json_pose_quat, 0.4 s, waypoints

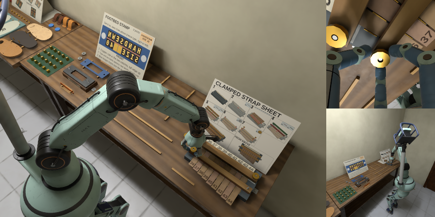R 422 -347 886, 0 -1 -100, -100 -4 0, 31, tips 0 -24 146, 21 11 145, -20 12 146. Base. Camera -120 -605 1954, 47 39 -79, 64 -77 0
{"arm": {"position": [0.422, -0.347, 0.886], "rotation": [0.000, 0.719, -0.695, 0.004], "gripper": 0.031, "thumb": [0.000, -0.024, 0.146], "index": [0.021, 0.011, 0.145], "middle": [-0.020, 0.012, 0.146]}, "base": [0.000, 0.000, 0.000]}

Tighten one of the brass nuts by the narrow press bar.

{"arm": {"position": [0.423, -0.347, 0.886], "rotation": [0.002, 0.957, -0.290, 0.004], "gripper": 0.035, "thumb": [0.000, -0.025, 0.147], "index": [0.022, 0.012, 0.147], "middle": [-0.022, 0.013, 0.147]}}
